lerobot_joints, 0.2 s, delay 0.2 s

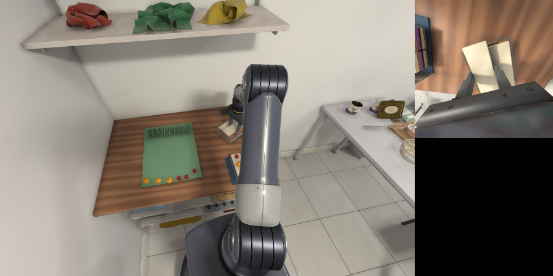R joints 20 56 67 3 55 -136, 594 -178 73, 5 3 -100, 91 42 6, 46. Torso joints 510. Base. Head -16 50. Camera 16 132 741, 62 -17 -77, -27 -96 0
{"j1.pos": 19.5, "j2.pos": 56.0, "j3.pos": 66.5, "j4.pos": 3.2, "j5.pos": 55.0, "j6.pos": -136.0, "grip.pos": 42, "t1.pos": 509.8, "forward.pos": 0.0, "left.pos": 0.0, "turn_left.pos": 0.0, "pan.pos": -15.5, "tilt.pos": 49.9}

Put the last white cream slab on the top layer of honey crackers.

{"j1.pos": 21.0, "j2.pos": 57.1, "j3.pos": 64.6, "j4.pos": 2.6, "j5.pos": 55.9, "j6.pos": -137.1, "grip.pos": 41, "t1.pos": 509.8, "forward.pos": 0.1, "left.pos": 0.1, "turn_left.pos": 0.0, "pan.pos": -15.4, "tilt.pos": 49.9}
